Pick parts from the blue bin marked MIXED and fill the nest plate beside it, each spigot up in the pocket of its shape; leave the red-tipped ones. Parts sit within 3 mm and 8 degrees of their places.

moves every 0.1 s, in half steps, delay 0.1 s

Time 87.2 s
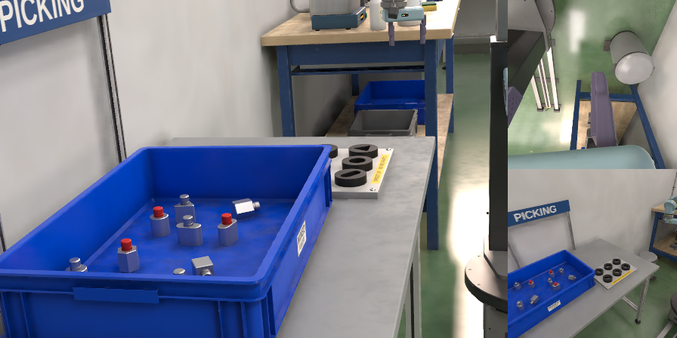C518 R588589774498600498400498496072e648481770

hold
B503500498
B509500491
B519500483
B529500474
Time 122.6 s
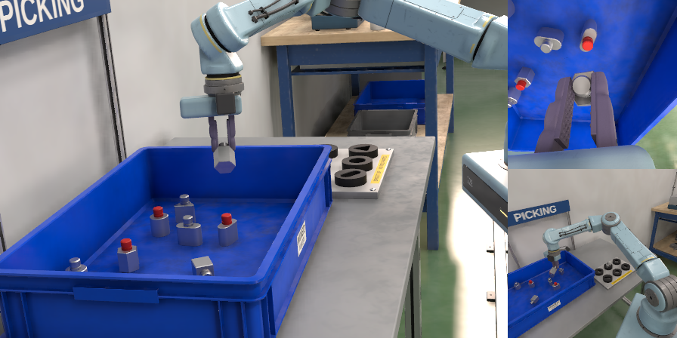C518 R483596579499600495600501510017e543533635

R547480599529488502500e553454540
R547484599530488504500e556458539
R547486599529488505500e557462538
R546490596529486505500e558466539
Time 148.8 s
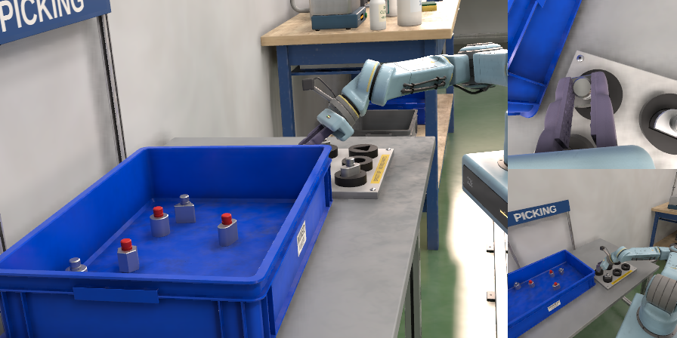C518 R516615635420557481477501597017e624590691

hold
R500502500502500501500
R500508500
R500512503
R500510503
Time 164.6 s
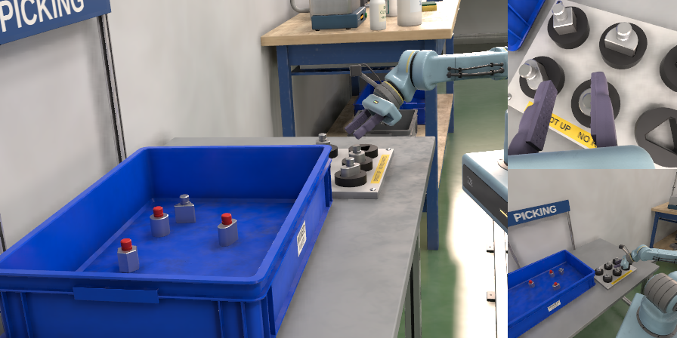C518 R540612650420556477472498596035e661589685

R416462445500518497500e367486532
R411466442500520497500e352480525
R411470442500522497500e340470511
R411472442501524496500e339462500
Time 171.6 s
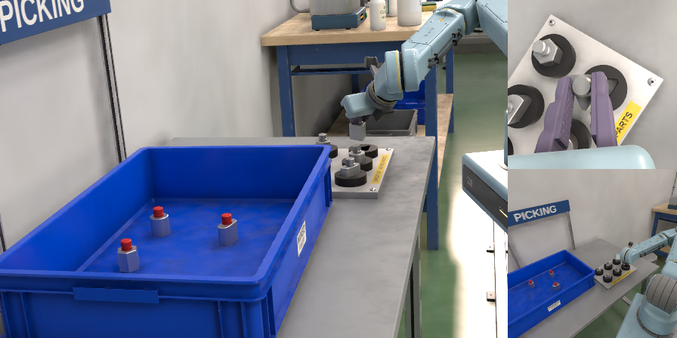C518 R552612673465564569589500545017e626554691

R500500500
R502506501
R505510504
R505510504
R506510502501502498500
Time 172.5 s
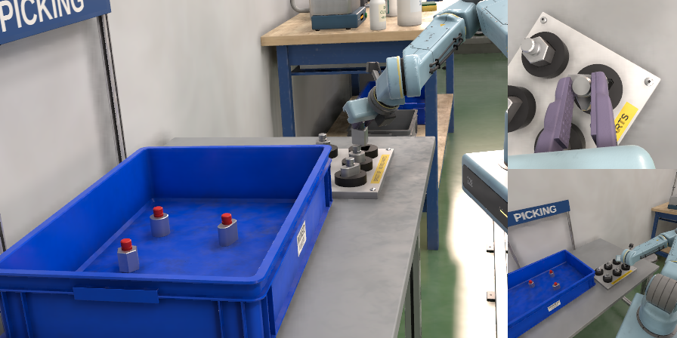C518 R553615674466564569590500544017e627556691

R504510501
R502510501
R500510500
R500510500
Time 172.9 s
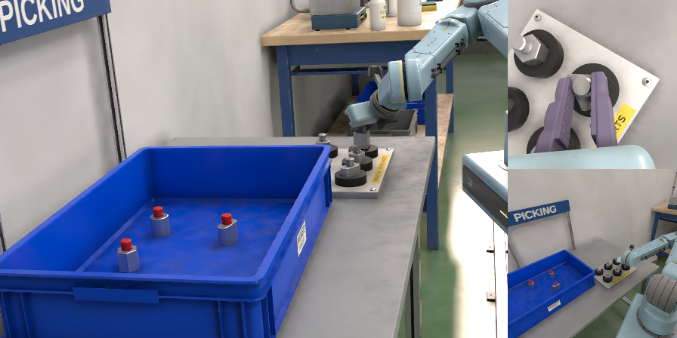C518 R554618674466564569590500544017e628559691

R500510500
R500512500
R500510500
R500510500
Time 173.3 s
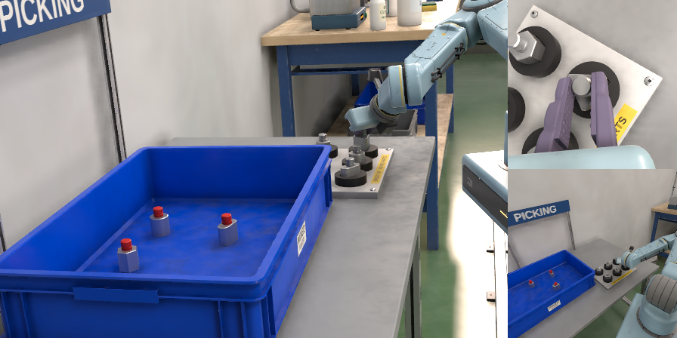C518 R554620674466564569590500544017e627562692

R500510500e499514502
R500510500e499514502
R502508501e500510500
R500504500e498506499
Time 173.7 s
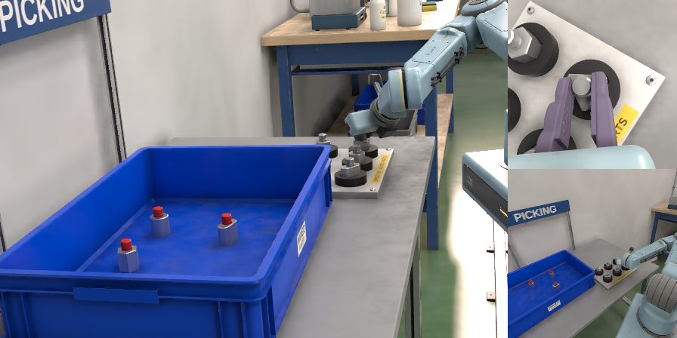C518 R554622674466564569590500544017e627564692

Re500504500
hold
hold
R500500500
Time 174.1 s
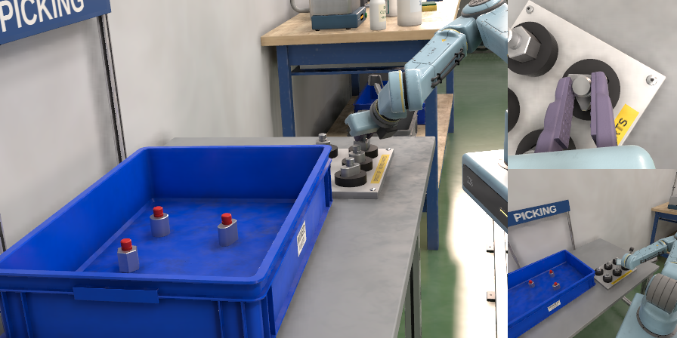C518 R554622674466564569590500544017e627565692

hold
hold
hold
R500500500500500500519
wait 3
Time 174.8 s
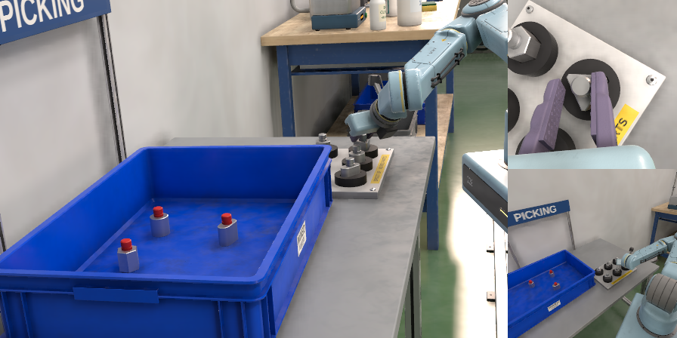C518 R554622674466564569590500544033e627564692

hold
hold
R501494498
R504484498
R503484500
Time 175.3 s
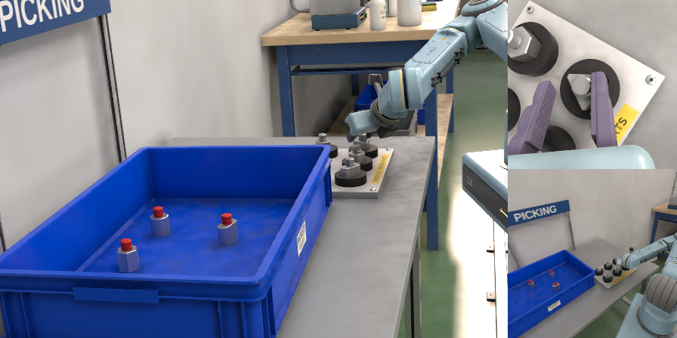C518 R554621674466564569590500544036e627564692

R502492501
R500498500
hold
hold
R500486500497500498500
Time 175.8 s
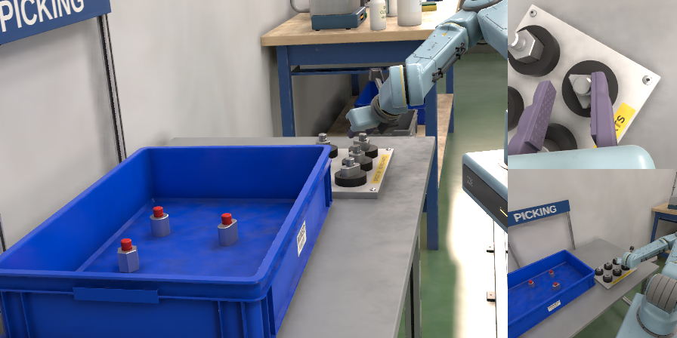C518 R554620674466564569590500544036e628561692

R500470500492496497500e518472494
R500446497487492494500e536458490
R500428497483490492500e545442485
R500418497482490491500e546434481
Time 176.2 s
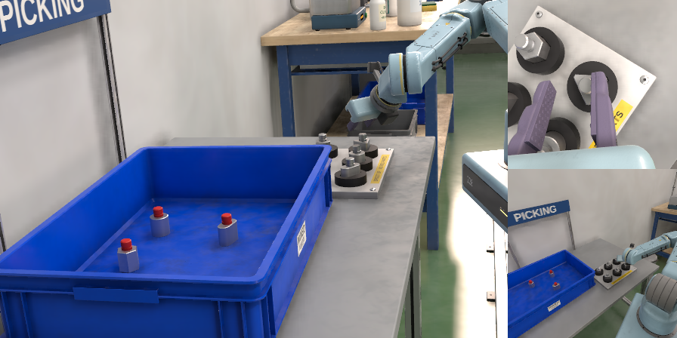C518 R554613674466568565589500547036e632555691

R500422497482490491500e542440480
R500430497485490490500e533450481
R500444497488492493500e524462483
R500460497491494495500e517474488
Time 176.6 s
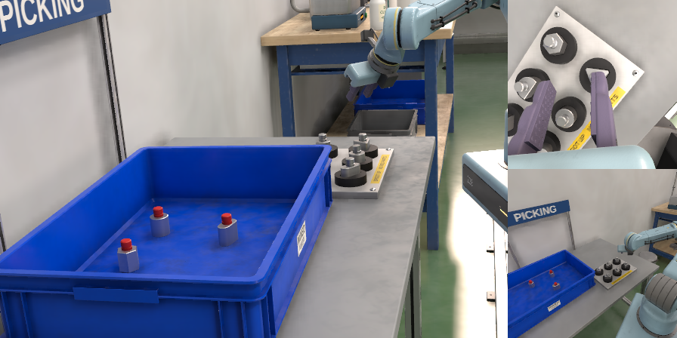C518 R554597673467578553585499553036e640542686

R501474498494496495500e511486493
R500488500e502494497
hold
hold
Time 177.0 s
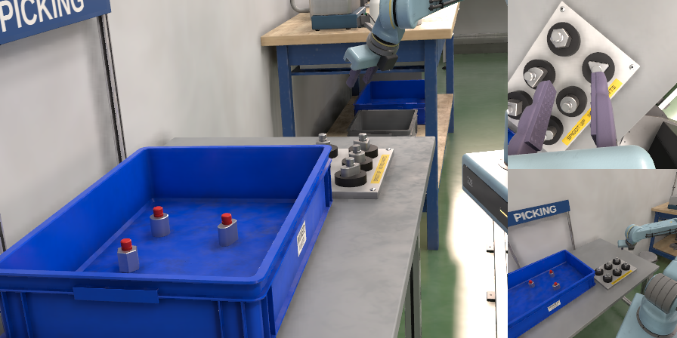C518 R554591673468582548583499556036e643538684

hold
hold
hold
hold
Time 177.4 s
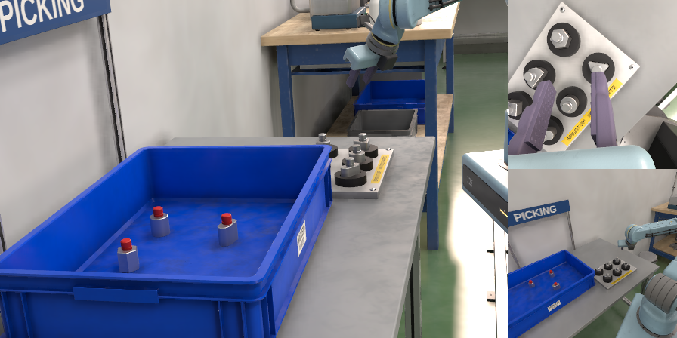C518 R554591673468582548583499556036e643538684

hold
hold
hold
hold
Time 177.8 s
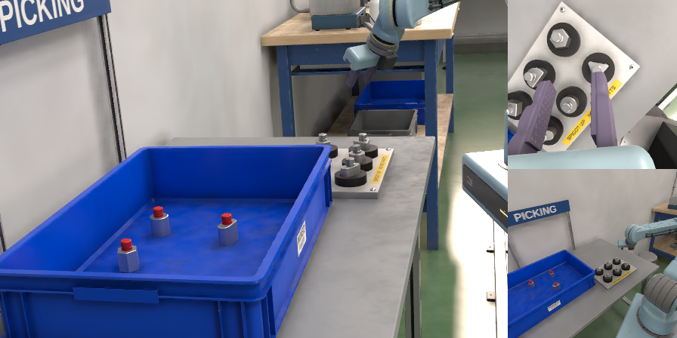C518 R554591673468582548583499556036e643538684

done
